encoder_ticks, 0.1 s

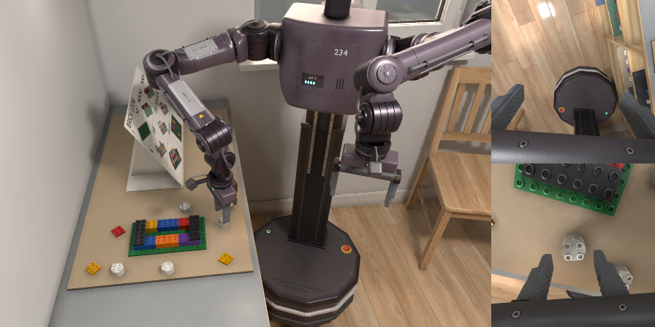R joints 80 52 -100 107 -74 -11 9, 424 -226 865, 0 0 -100, -71 -70 0, 46. L joints 131 25 -125 95 -73 35 154, 509 143 1114, 0 0 -100, 0 -100 0, 110. Torso joints 769. Base. Camera 1220 86 1730, -75 -23 -62, -29 96 0
2954,2644,907,3263,1206,1917,2149,46,3542,2338,631,3132,1223,2447,3799,110,769,0,0,2048

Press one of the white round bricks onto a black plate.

2953,2644,908,3263,1207,1917,2151,46,3542,2338,631,3132,1223,2447,3799,110,769,0,0,2048
